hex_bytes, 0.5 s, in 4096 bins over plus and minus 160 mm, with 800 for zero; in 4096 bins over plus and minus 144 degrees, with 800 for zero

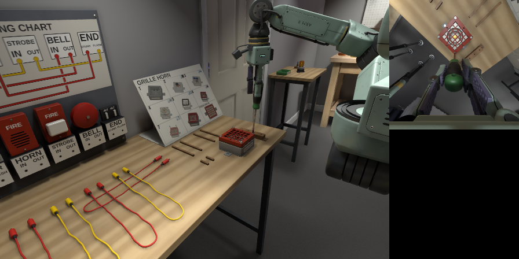R 203 217 743, 0 100 0, -8 0 100, 31. Base. Camera 449, -3 44 90, 100 6 0

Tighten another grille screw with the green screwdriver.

80F81C80F8007FEB68D15800800800
